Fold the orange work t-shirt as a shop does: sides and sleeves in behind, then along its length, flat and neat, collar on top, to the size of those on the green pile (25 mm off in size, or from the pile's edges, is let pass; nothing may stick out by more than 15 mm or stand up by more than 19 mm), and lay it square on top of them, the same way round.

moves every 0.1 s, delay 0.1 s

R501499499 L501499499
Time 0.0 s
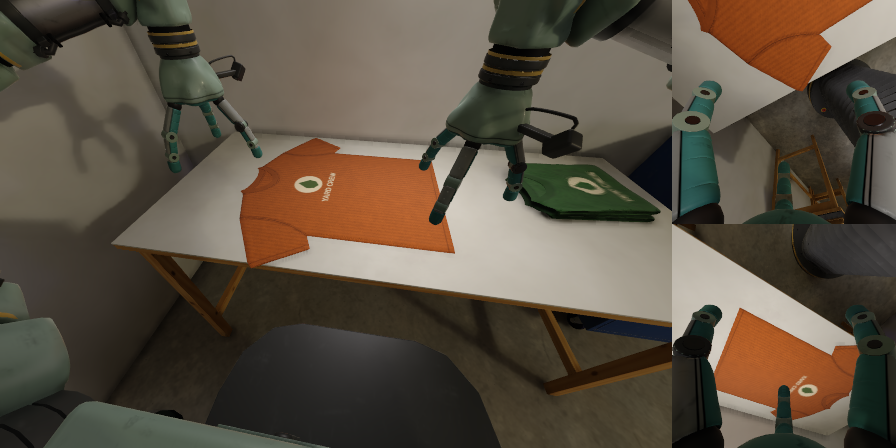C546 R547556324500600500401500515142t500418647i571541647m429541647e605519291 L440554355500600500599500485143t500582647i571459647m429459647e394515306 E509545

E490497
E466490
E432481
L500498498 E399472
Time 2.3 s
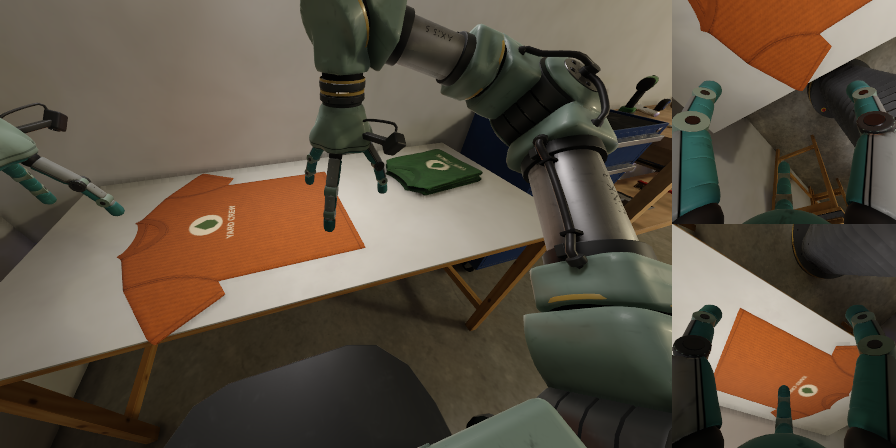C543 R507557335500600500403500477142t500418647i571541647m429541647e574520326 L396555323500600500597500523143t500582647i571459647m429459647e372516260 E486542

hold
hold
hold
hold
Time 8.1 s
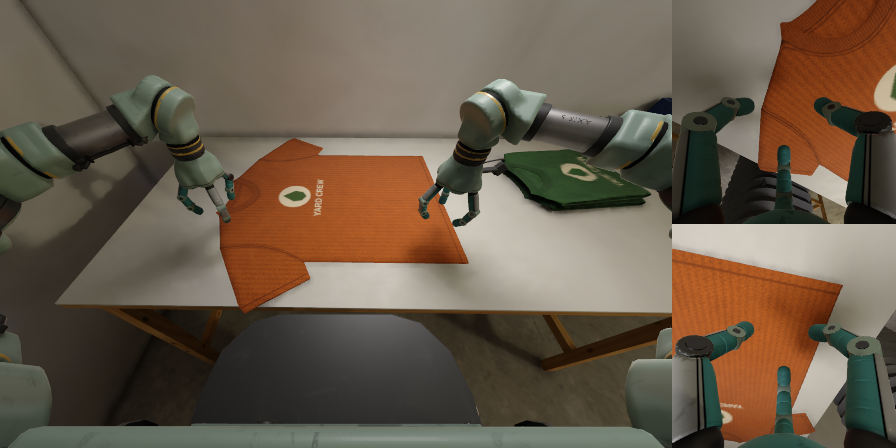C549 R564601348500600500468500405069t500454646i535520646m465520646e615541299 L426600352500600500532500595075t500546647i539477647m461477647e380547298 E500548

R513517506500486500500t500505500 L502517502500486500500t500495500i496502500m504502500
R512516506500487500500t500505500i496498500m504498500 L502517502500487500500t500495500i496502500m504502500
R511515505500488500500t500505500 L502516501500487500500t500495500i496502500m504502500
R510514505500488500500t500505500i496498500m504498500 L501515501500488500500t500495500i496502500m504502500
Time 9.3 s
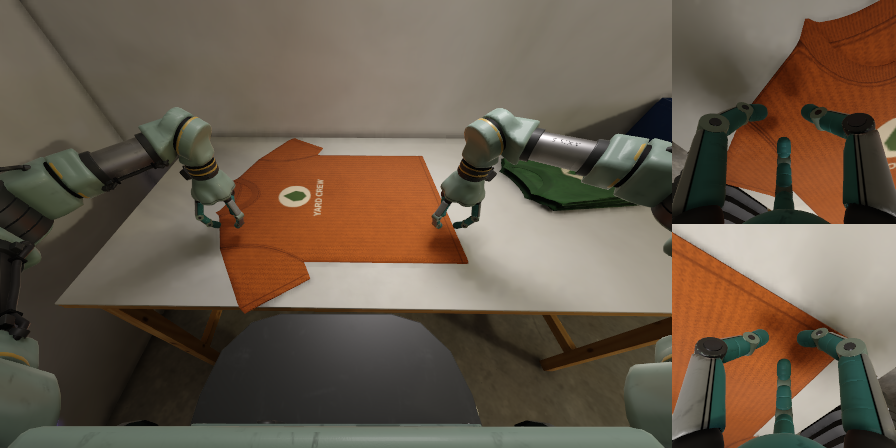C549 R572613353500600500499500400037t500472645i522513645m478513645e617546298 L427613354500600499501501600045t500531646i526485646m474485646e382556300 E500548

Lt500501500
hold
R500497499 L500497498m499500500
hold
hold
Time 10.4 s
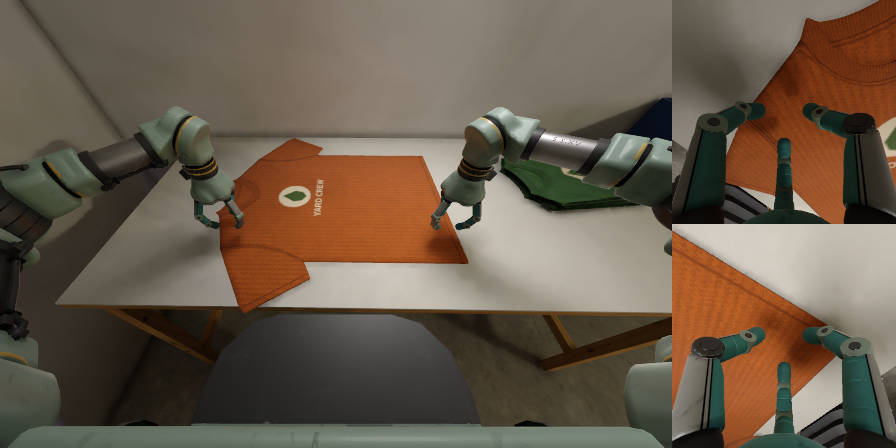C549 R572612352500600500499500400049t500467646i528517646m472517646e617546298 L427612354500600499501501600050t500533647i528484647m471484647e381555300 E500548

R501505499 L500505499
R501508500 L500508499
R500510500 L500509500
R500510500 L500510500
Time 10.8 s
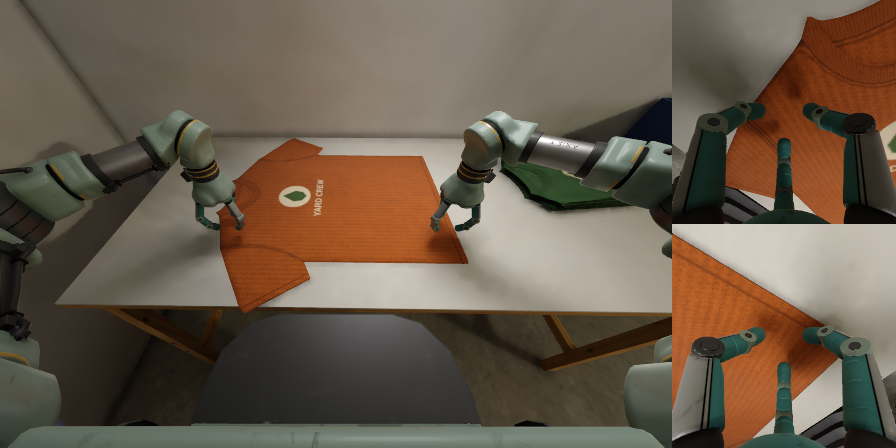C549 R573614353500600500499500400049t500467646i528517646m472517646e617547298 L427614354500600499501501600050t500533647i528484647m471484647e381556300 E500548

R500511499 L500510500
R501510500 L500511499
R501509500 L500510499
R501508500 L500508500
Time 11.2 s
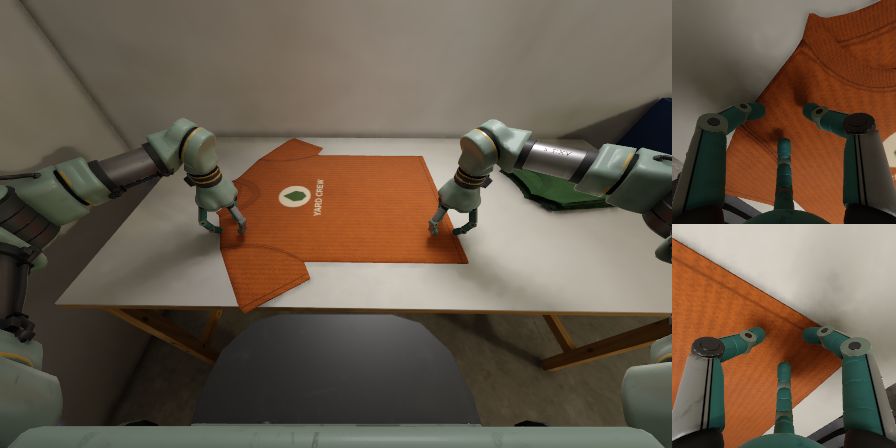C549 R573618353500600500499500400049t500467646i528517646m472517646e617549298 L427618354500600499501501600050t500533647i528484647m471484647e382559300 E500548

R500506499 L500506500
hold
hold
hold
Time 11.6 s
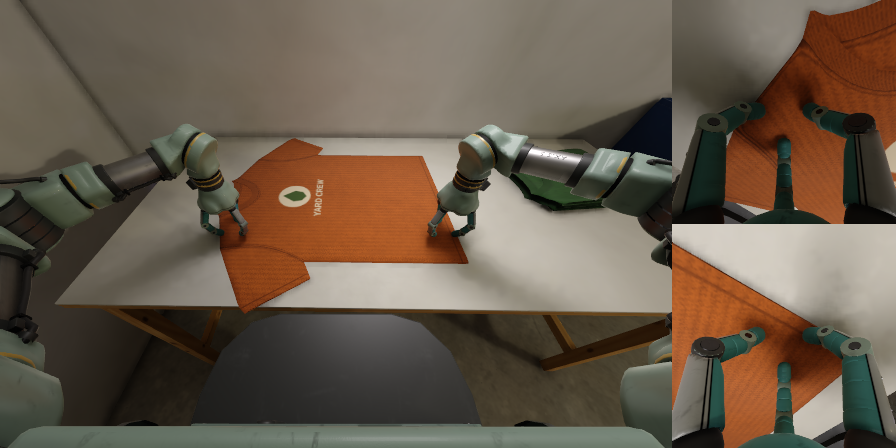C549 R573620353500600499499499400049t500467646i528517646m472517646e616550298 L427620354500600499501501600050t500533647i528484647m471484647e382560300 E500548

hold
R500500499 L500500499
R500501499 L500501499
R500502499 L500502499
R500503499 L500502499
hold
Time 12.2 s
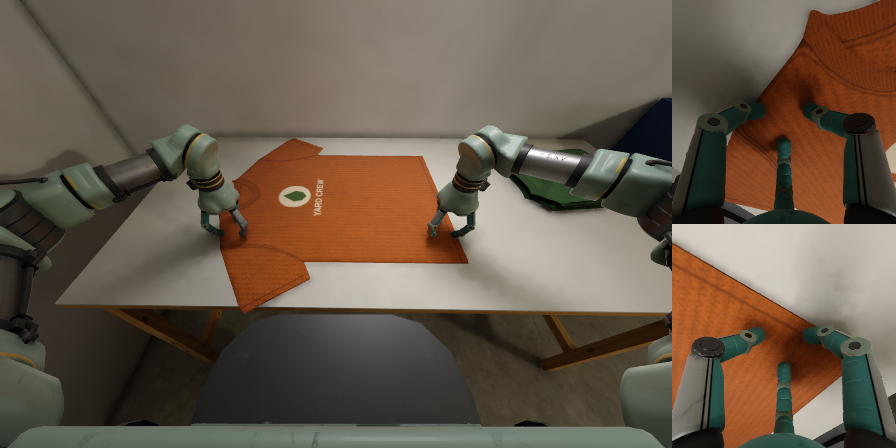C549 R573621353500600500499500400049t500467646i528517646m472517646e616550298 L427621354500600500501500600050t500533647i528484647m472484647e382560300 E500548

hold
R500502499500500500500i501500501m499500501 L500502499
Lm500499500
hold
Li500499500
Rt500502500i498498500m502498500 Lt500498500i497501500m502501500
Rt500506499i492495498m508495498 Lt500494498i493504498m507504498
Rt500510497i487492495m513492495 Lt500491497i488507496m511506496
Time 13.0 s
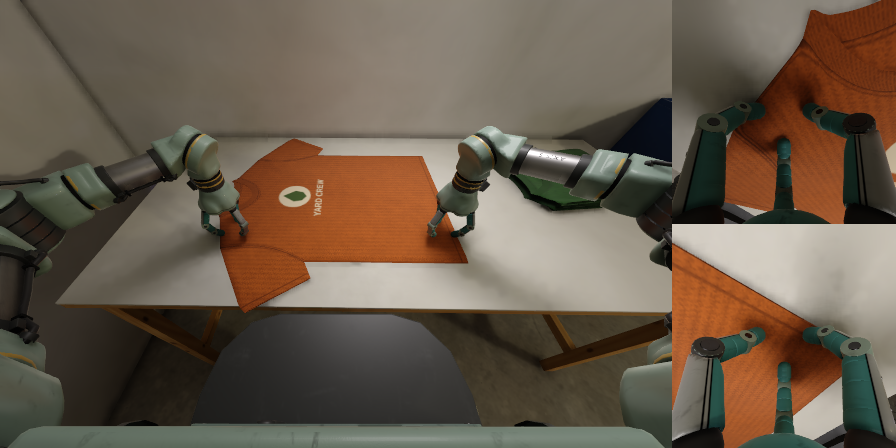C548 R573621353500600500499500400049t500467646i528517646m472517646e616551299 L427621355500600500501500600050t500533647i528484647m472484646e382561300 E500548

Rt500509497i488493496m512493496 Lt500491497m511506496
Rt500505499i495497499m506497499 Lt500495500i495503499m505503499
Rt500501501i501500501m500500501 Lt500499501i500500501m500500501
Rt500499502i503502502m497501502 Li502499502
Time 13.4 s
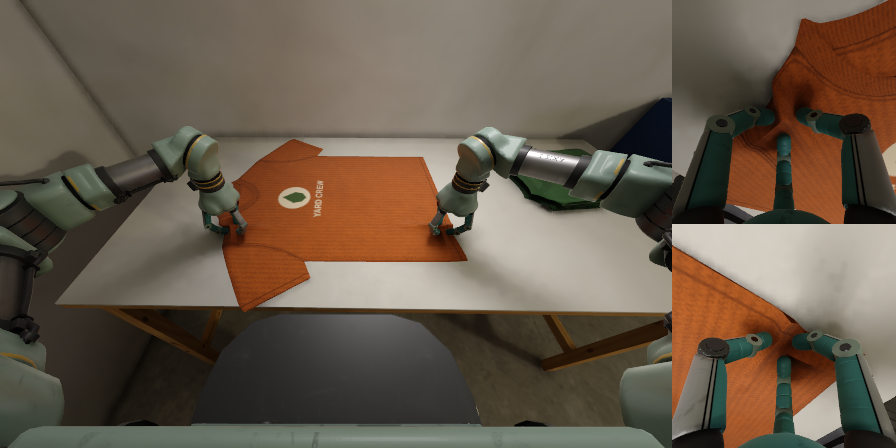C549 R573621353500600500499500400025t500477644i516509643m484510643e616551298 L427622354500600500501500600028t500524644i517490643m482489643e382561300 E500548

Ri503502502m497502502 Lt500501501i502499502m498499502
Rt500499501i503502502 Li502499501
Rt500497501i504502502m496503502 Lt500502501i503498501m497498502
Rt500495501i506503502m494504502 Lt500504501i505497501m495497501
Ri506503502m493504502 Lt500505501i506497501m495497501
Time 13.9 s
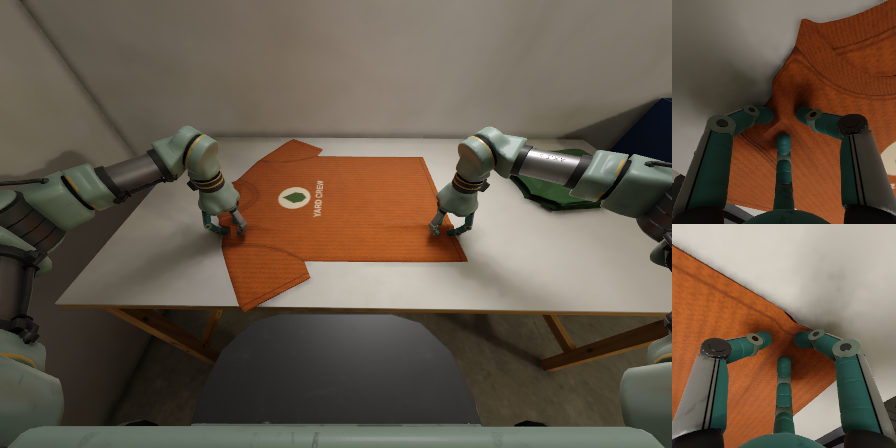C549 R573621353500600500499500400030t500475645i520511645m481511645e616551299 L427621354500600500501500600032t500525645i520488645m480488645e382561300 E500548

Rt500495501i506504501m493504501 Lm494497502
Rt500496501i506504501m493503501 Lt500505501i505497501
Rt500498502i504502502m495502502 Lt500500501i499501500m500500501
Rt500501500i499499500m501499500 Lt500495499i493504498m505503498
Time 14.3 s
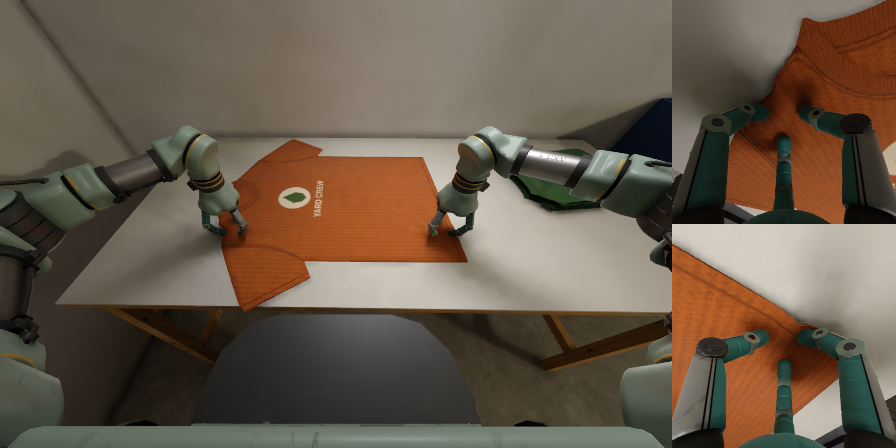C549 R573621353500600500499500400039t500472646i523514645m476514646e616551299 L427621355500600500501500600040t500529646i525486646m477486646e382561300 E500548

Rt500505499i493495498m507496498 Lt500491497i487507495m510506496
Rt500509497i489493496m512493496 Lt500490497i487507495m512507495
Rt500511496i486492494m514492494 Lt500491497i490506496m510506496
R500500498i490494496m510494496 Lt500495499i495503499m505503499
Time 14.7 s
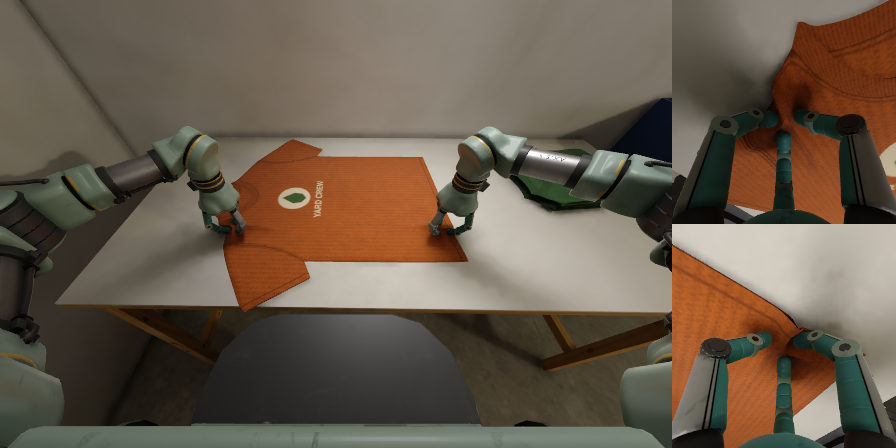C549 R573621353500600500499500400023t500478644i516509643m484509644e616551298 L427622354500600500501500600018t500520643i513492642m486492642e382561300 E500548

Rt500506498i493496497m507496497 Lt500496500i497502500m503502500
Rt500502500i498499500m502499500 Lt500499501i500500501m500500501
Rt500502501m503499500 Lt500499501i500500501m501500501
Rt500501501i500500501m502499500 Li501500502m499500502
Rt500504499i496498499m505497498 Lt500498500i499501500m501501500
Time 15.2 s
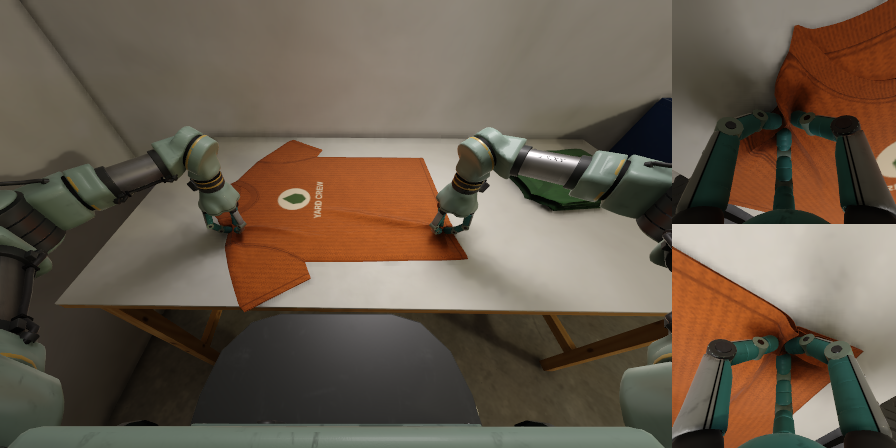C549 R573622353500600500499500400009t500484643i509505641m490505642e616551298 L427621354500600500501500600012t500516644i510494642m489494642e382561300 E500548

Rt500503499i496498499m505498498 L500499499i499501500m501501500
Rt500505498i494497497m507496497 Lt500495499i495503498m505503498
Rt500504499i494498498
Rt500509496i489495494m512494493 Lt500491496i490506494m510506494
Ri489495494 Lt500491496i489506494m511506494
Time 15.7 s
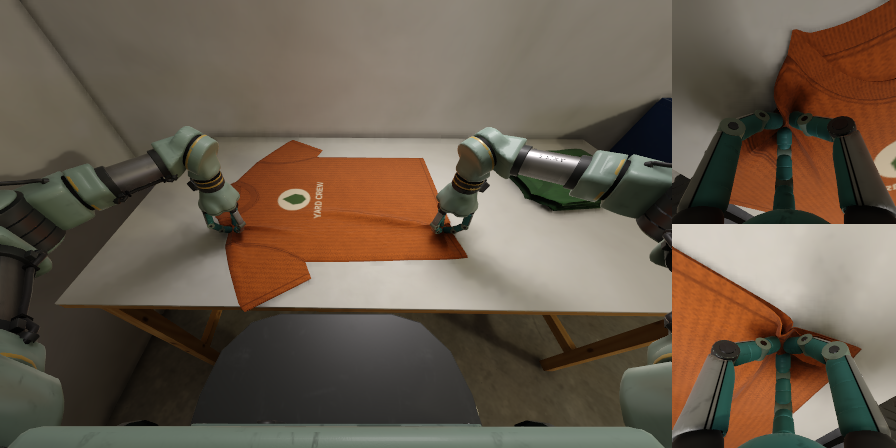C549 R573621353500600500499500400005t500487643i508503642m491504642e616551298 L427621354500600500501500600008t500514644i509495643m490495643e382561300 E500548

Rt500512494i484492490m517492489 Lt500489495i486508492m514507492
hold
Rt500514493i482491488m520490487 Lt500485492i481511487m519509487
Rt500515492i481490487m521490486 L499499499i480511486m520510487
Rm521489486 Lt500484491i479511485m521510486
Rt500515491i480490486m522489485 Li479512485
Rt500516491 Lt500483490m521510485
R500499499 L500499499i478512484
Ri480489485
hold
Ri479489485
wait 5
R500495500501500500500 L499495500501500500500
R501491501 L499491501
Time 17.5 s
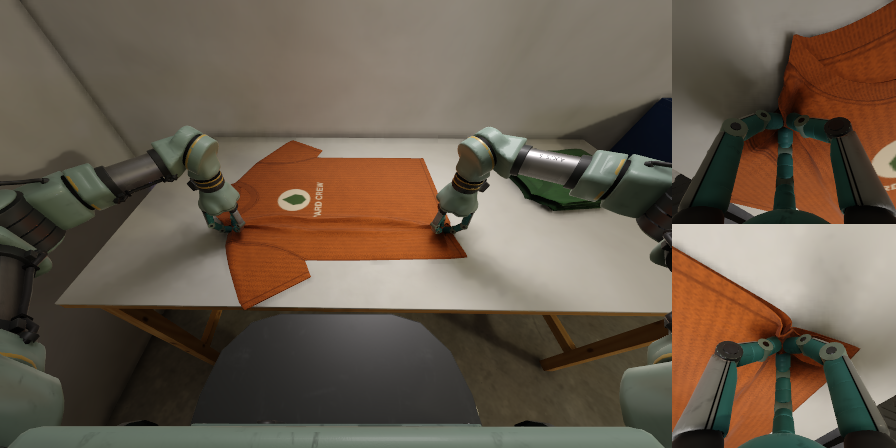C549 R573621353500600500499500400003t500489644i507503643m491504643e616551298 L427621354500600499501501600004t500511644i508496643m492497643e382561300 E500548

R501486502502500500500 L499486502502500500500
R501482503502500500500m523488484 L500482502502500500500
R501480503502500500500 L500480503502500500500
R501479504502500500500t500517490 L499479504503500500500e501494501
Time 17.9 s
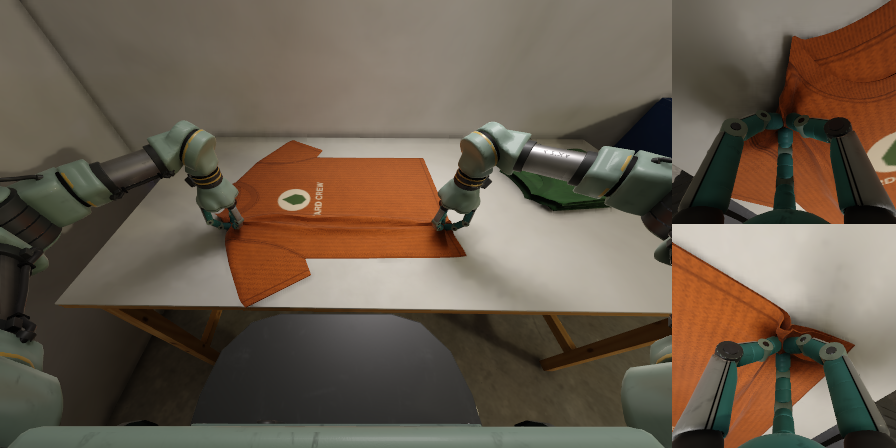C549 R573618354500600501499501400003t500489644i507503643m491504643e617549298 L427618355500600501501499600004t500511644i508496643m491497643e382559300 E500548

R501478504503500500500 L499478504
R501477504 L499478504503500500500
R500479503503500500500 L499479503
R501480503 L499480503502500500500
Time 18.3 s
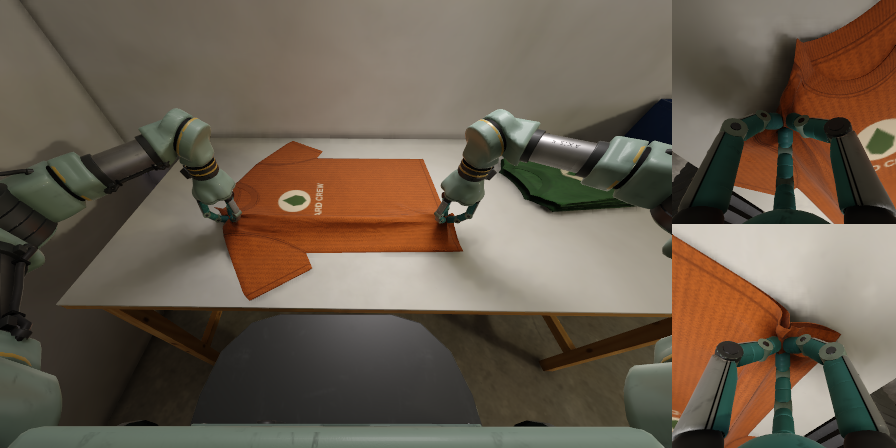C549 R573612355500600504499504400003t500489644i507503643m491503643e617546298 L426612357500600504501496600004t500511644i508496643m491497643e382557300 E500548

R501482503502500500500 L499482503502500500500
R501485502 L500485503502500500500
R500489501501500500500 L500490501
L500494500
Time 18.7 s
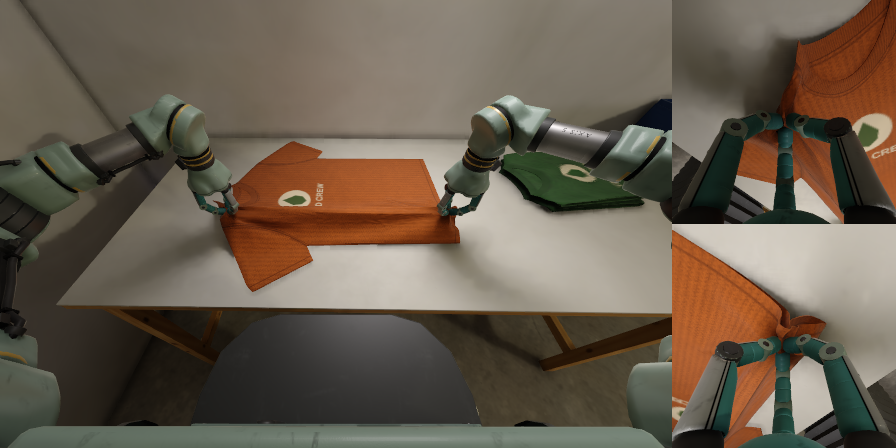C549 R573607357500600506499506400003t500489644i507503643m491503643e617544297 L426607358500600506501494600004t500511644i508496643m491497643e382554300 E500548

hold
hold
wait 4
R500495501501500500500 L500494501501500500500
R500491503502500500500 L500490503502500500500
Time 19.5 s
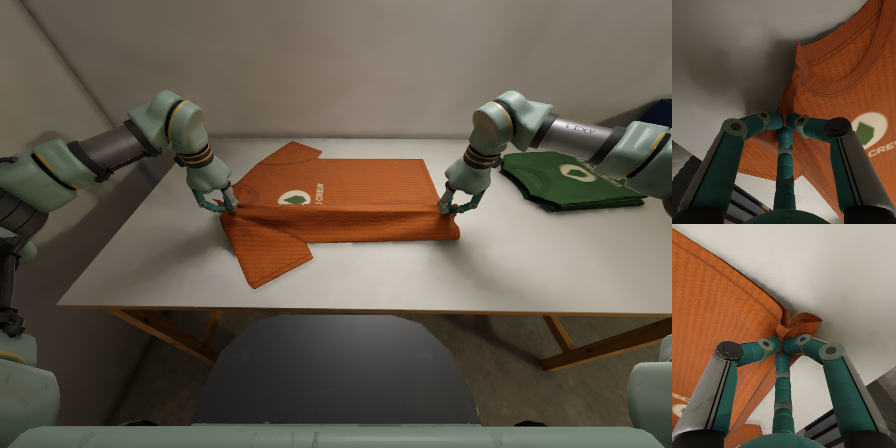C549 R573605357500600507499507400003t500489644i507503643m491503643e617543297 L426606358500600507501493600004t500511644i508496643m491497643e382553300 E500548

R500486506 L500486506
R501484507503500500500 L500484507503500500500
R500482508503500500500 L500483508503500500500
R500481509503500499500 L500481508503500500500
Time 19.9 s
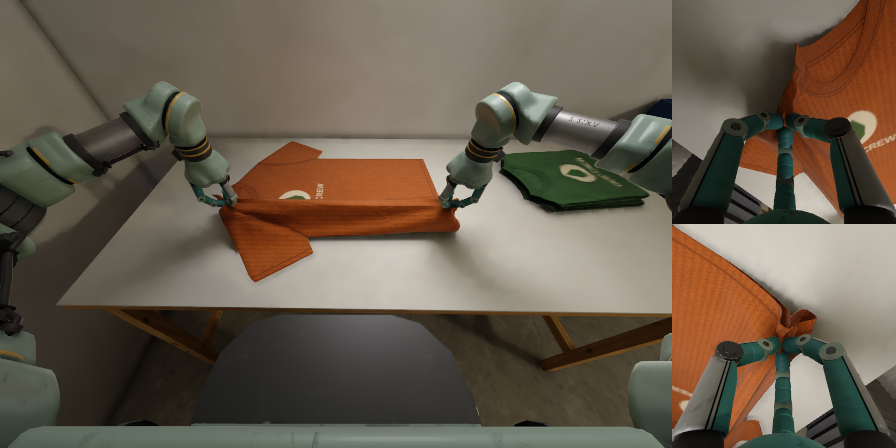C549 R573602359499600509499509400003t500489644i507503643m491503643e616541297 L426602361500600509501491600004t500511644i508496643m491497643e382552300 E500548

R500479509503500499500 L500479509503500500500
R500478510504500500500 L500478510504500500500
R501477510504500500500 L500477511504500500500
R501477511504500500500 L500476511504500500500
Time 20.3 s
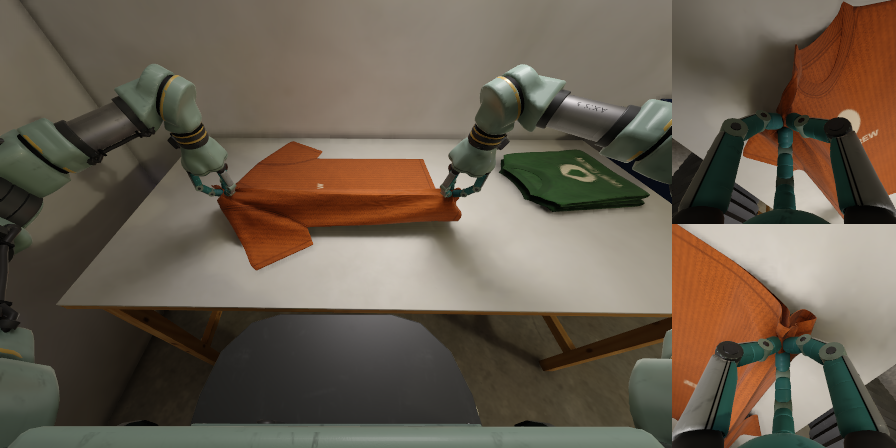C549 R573595363500599513499513401003t500489644i507503643m491503643e615538298 L426595364500599513501487599004t500511644i508496643m491497643e383548301 E500548

R501475512504500500500 L500475511504500500500
R500474512505500500500 L499475512505500500500
R500474512505500500500 L499475512505500500500
R500474512505500500500 L500474513505500500500
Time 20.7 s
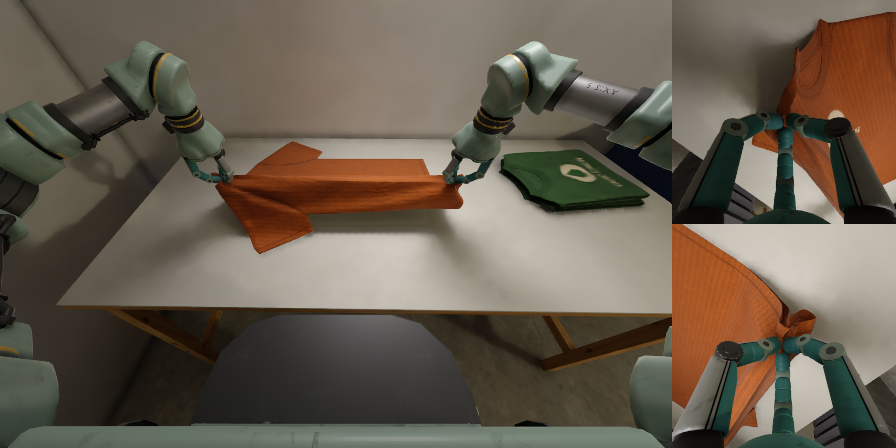C549 R573588367500598517499517402003t500489644i507503643m491503643e614535298 L426588368500598517501483598004t500511644i508496643m491497643e385544302 E500548

R500474512504500500500 L500473512504500500500
R500474512504500500500 L500473512504500500500
R500473512504500500500 L500474512504500500500
R500474512505500500500 L500474512505500501500
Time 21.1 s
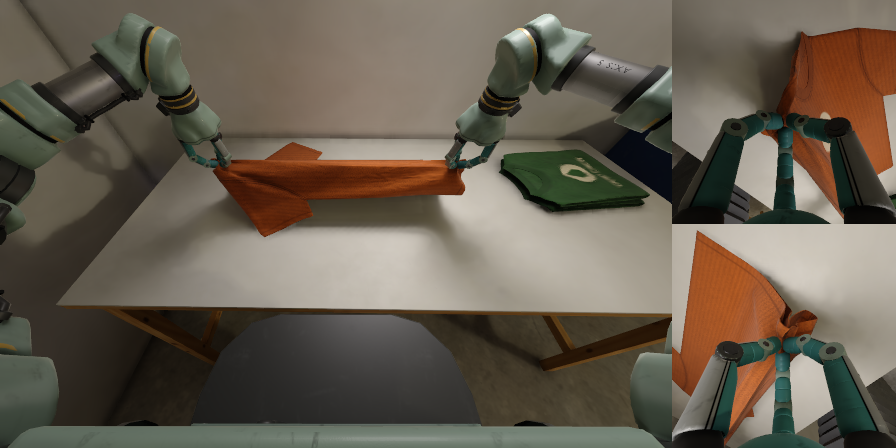C549 R573580372500598522499522402003t500489644i508503643m491503643e612531299 L426579373501598522501478598003t500511644i508496643m491497643e387540303 E500548

R500474512505500500500 L500475512505500501500
R500475512505500499500 L499475512505500500500
R500476511504500499500 L500476511504500500500
R500477511504500500500 L500477511504500500500
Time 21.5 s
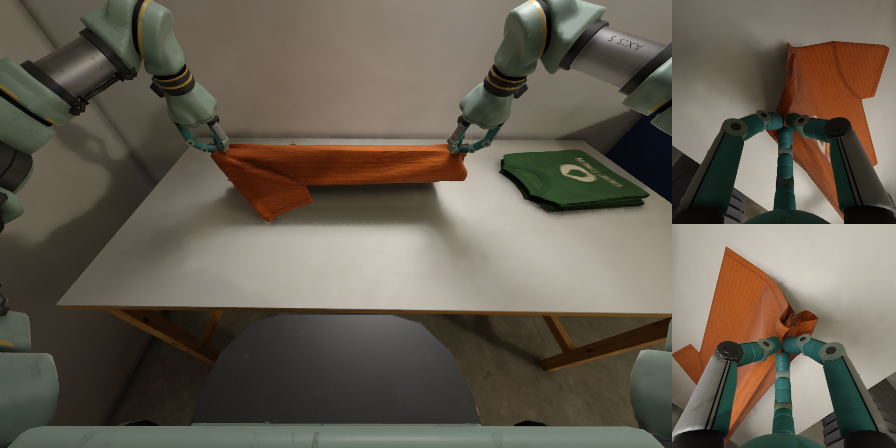C549 R573572376500596527499527404003t500489644i508503643m491503643e609528300 L426572378500596527501473596003t500511644i508496643m491497643e389536304 E500548

R501478510504500500500 L500478510504500500500
R501479509504500500500 L500479509504500500500
R500480508 L500480508504500500500
R500482507503500500500 L500482507
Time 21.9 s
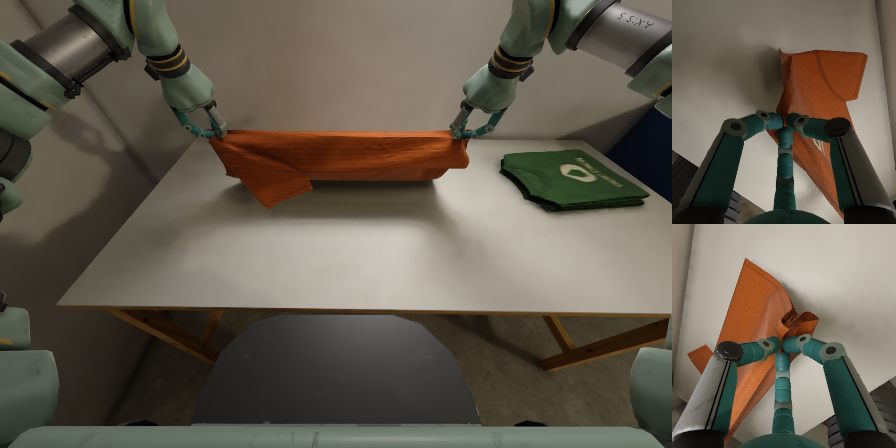C549 R573565380500595531499531405003t500489644i508503643m491503643e607524301 L427565381500595531501469595003t500511644i508496643m491497643e392532305 E500548

R500484507503501500500 L499484507503500500500
R500486506 L499486506
R500490504502500500500 L500490503502500500500
R500494501 L500494501
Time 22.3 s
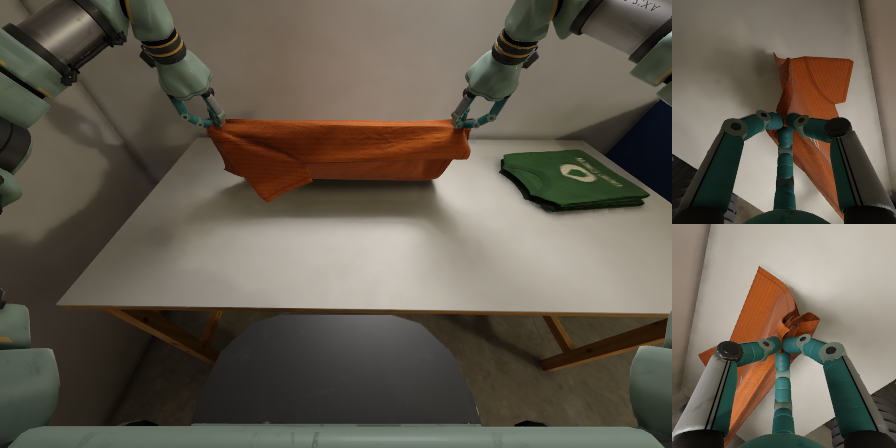C549 R573560383500594533499533406003t500489644i508503643m491503643e605522302 L426560384501594533501467594003t500511644i508496643m491497643e394529306 E500548

hold
hold
hold
hold
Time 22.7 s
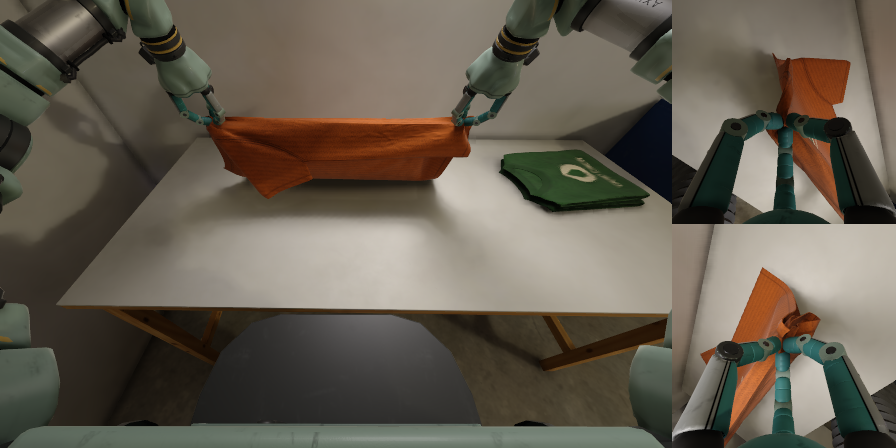C549 R573559383500594534499534406003t500489644i508503643m491503643e604522302 L426559385500594534501466594003t500511644i508496643m491497643e395529306 E500548

hold
hold
hold
hold
hold
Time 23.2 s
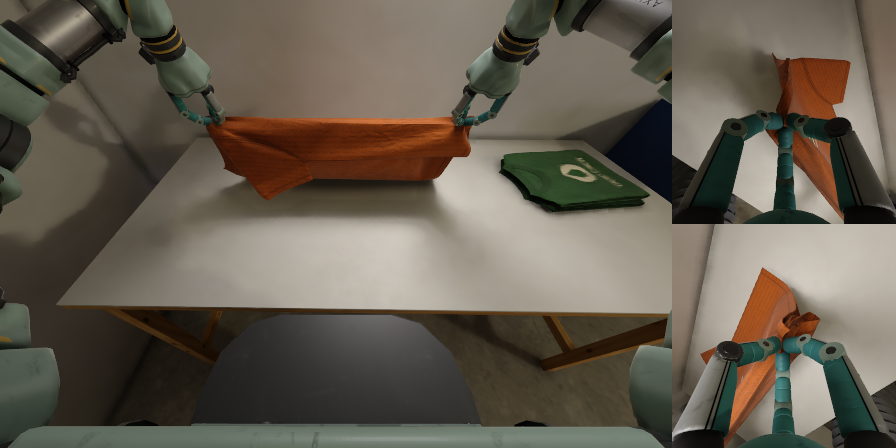C549 R573559383500594534499534406003t500489644i508503643m491503643e604522302 L426559385500594534501466594003t500511644i508496643m491497643e395529306 E500548

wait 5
R500502503 L500503503
R500507508 L500507508
R500511511501500500500 L500511511
R500513512 L500513512501500500500
